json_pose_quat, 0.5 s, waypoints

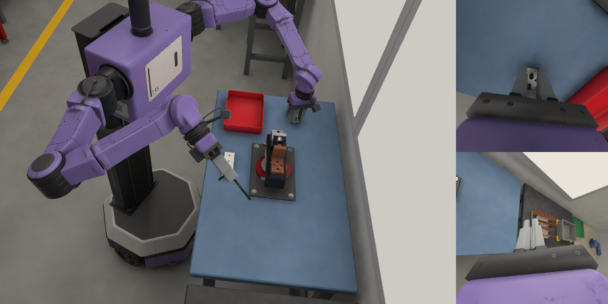R 522 -277 1166, 81 -13 -57, 43 -54 73, 4. L 530 300 889, 0 -1 -100, -75 -66 1, 22. Base. Camera 761 -841 1980, -26 59 -76, 87 48 7
{"right": {"position": [0.522, -0.277, 1.166], "rotation": [0.271, 0.792, 0.398, 0.376], "gripper": 0.004}, "left": {"position": [0.530, 0.300, 0.889], "rotation": [0.005, 0.910, -0.414, 0.002], "gripper": 0.022}, "base": [0.000, 0.000, 0.000]}

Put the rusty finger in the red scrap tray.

{"right": {"gripper": 0.000}, "left": {"position": [0.535, 0.255, 0.958], "rotation": [0.043, 0.899, -0.433, 0.051], "gripper": 0.062}}
